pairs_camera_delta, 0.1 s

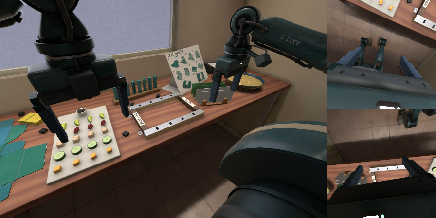R 209 -56 470, 0 81 59, -80 35 -48, 110. L -135 25 276, 0 81 59, 80 -35 48, 110. Base. Camera 489, 0 -81 -59

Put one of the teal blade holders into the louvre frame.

R: position x=-1 y=+0 z=+1 rotation rx=-0.1 ry=+0.1 rz=-0.1 | L: position x=-1 y=+0 z=+1 rotation rx=-0.1 ry=+0.1 rz=-0.1 | base forward=+46 left=+22 turn_left=-0.9
